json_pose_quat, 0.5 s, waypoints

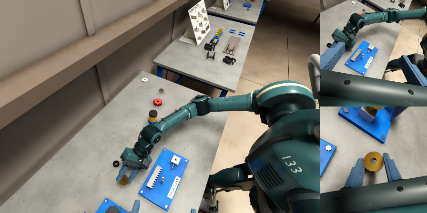R 558 99 50, 32 67 -67, 75 26 61, 37. L 397 224 326, 3 -90 -44, -99 -8 9, 110. Base. Camera 419 304 736, 10 -67 -74, -97 -23 7
{"right": {"position": [0.558, 0.099, 0.050], "rotation": [0.031, -0.457, -0.793, -0.403], "gripper": 0.037}, "left": {"position": [0.397, 0.224, 0.326], "rotation": [0.386, 0.641, -0.557, 0.360], "gripper": 0.110}, "base": [0.000, 0.000, 0.000]}

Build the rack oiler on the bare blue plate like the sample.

{"right": {"position": [0.547, 0.097, 0.061], "rotation": [-0.074, -0.311, -0.860, -0.397], "gripper": 0.030}}
